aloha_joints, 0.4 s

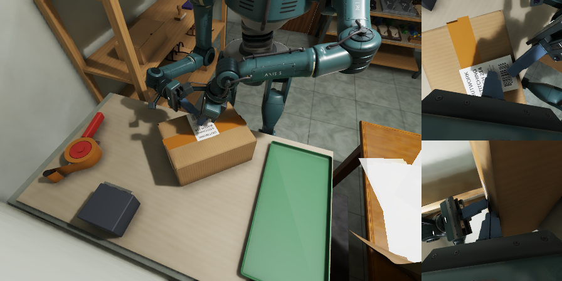R joints -8 0 25 111 81 -88 18, 394 -183 149, 49 85 -20, -15 -15 -98, 0. L joints 82 0 -99 80 85 -58 -4, 434 -153 154, 4 -37 -93, -99 -10 0, 0. Torso joints 472. Base. Camera 877 -22 682, -57 -13 -81, -20 98 -1
[1.431, 0.008, -1.722, 1.391, 1.484, -1.012, -0.077, 0.00, -0.141, -0.002, 0.443, 1.945, 1.409, -1.529, 0.315, 0.00, 0.472, 0.000, 0.000, 0.000]

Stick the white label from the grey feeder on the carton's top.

[1.418, 0.022, -1.719, 1.361, 1.497, -1.012, -0.125, 0.01, -0.140, -0.003, 0.443, 1.945, 1.414, -1.529, 0.312, 0.00, 0.471, 0.000, 0.000, 0.000]
